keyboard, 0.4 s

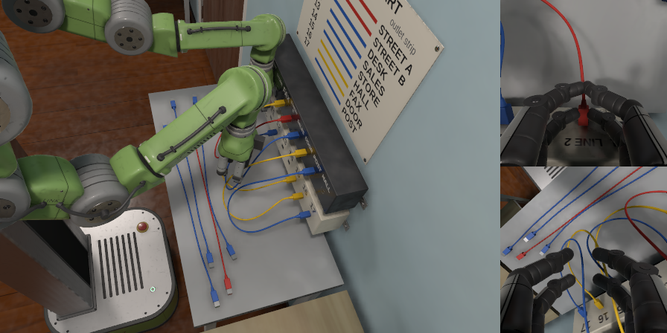R 35 719 457, 0 100 0, 32 0 95, 21, tips 19 -19 147, 18 18 146, -18 19 147, -18 -19 147. L 91 808 733, -1 100 0, -28 0 96, 0, tips 19 4 147, 18 -5 146, -18 -11 146, -18 12 146. Base. Camera 925, 8 84 54, 100 -10 0

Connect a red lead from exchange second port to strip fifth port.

R> d1 L> a4 s1
